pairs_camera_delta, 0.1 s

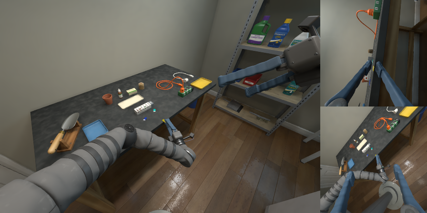R 237 -60 347, -46 23 86, 89 17 43, 124. L 48 105 757, -34 -61 71, -1 76 65, 13. Camera 1435, 0 -76 -65

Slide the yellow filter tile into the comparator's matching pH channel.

R: position x=+0 y=+0 z=+0 | L: position x=-3 y=-2 z=+2 rotation rx=+0.0 ry=+0.1 rz=+0.1
